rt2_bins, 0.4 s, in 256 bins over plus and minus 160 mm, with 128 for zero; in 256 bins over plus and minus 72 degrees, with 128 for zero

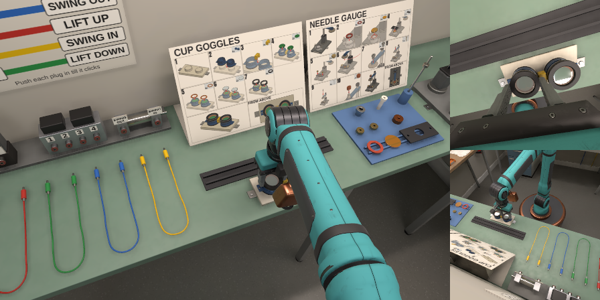R 557 -107 55, -1 0 -100, 2 -100 0, 57. Camera 152 186 821, 56 -21 -80, -30 -95 3

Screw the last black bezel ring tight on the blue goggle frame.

0 128 128 128 128 128 128 87
